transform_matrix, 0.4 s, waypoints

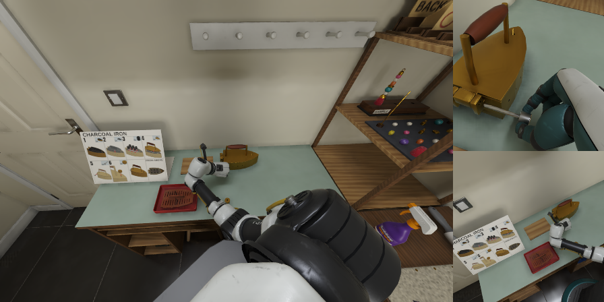R 469 -385 72, 39 -30 -87, -61 -79 0, 5, tips 15 33 124, 15 61 126, 6 45 63, -10 43 57, -22 42 51. Base. Camera 52 -57 762, 53 -46 -72, -66 -75 0
matrix: 0.691 -0.609 0.389 0.469 -0.530 -0.793 -0.299 -0.385 0.491 0.001 -0.871 0.072; gripper: 0.005; thumb: 0.015 0.033 0.124; index: 0.015 0.061 0.126; middle: 0.006 0.045 0.063; ring: -0.010 0.043 0.057; little: -0.022 0.042 0.051
base: 0.000 0.000 0.000

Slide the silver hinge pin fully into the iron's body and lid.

matrix: 0.691 -0.609 0.389 0.476 -0.530 -0.793 -0.300 -0.390 0.491 0.001 -0.871 0.072; gripper: 0.000; thumb: 0.016 0.041 0.122; index: 0.017 0.053 0.123; little: -0.021 0.042 0.051
